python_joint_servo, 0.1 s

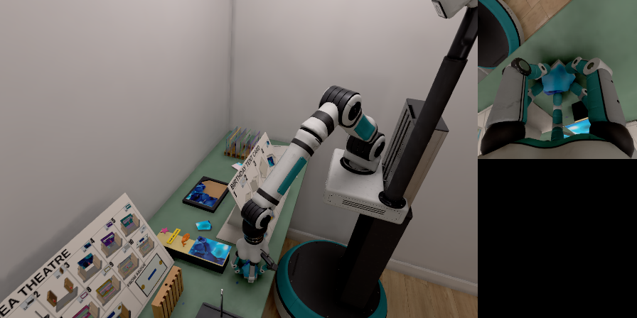R joints -62 45 90 0 45 59, 341 523 19, 0 0 -100, 100 5 0, 49, tips 0 -32 146, 33 -11 146, 19 25 146, -20 28 147, -33 -11 147. Torso joints 637. Base. Camera 195 1098 841, 28 -79 -55, -93 -37 4
arm.servo_j([-1.077, 0.777, 1.573, -0.001, 0.787, 1.029])
arm.gripper.move(0.049)
arm.move_thumb(0.000, -0.032, 0.146)
arm.move_index(0.033, -0.011, 0.146)
arm.move_middle(0.019, 0.025, 0.146)
arm.move_ring(-0.020, 0.028, 0.147)
arm.move_little(-0.033, -0.011, 0.147)
torso.move(0.637)
base.move(0.000, 0.000, 0.000)

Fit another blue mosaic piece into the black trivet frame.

arm.servo_j([-1.077, 0.778, 1.573, -0.001, 0.788, 1.029])
arm.gripper.move(0.026)
arm.move_thumb(0.000, -0.024, 0.144)
arm.move_index(0.022, -0.007, 0.143)
arm.move_middle(0.013, 0.019, 0.143)
arm.move_ring(-0.013, 0.018, 0.143)
arm.move_little(-0.023, -0.007, 0.143)
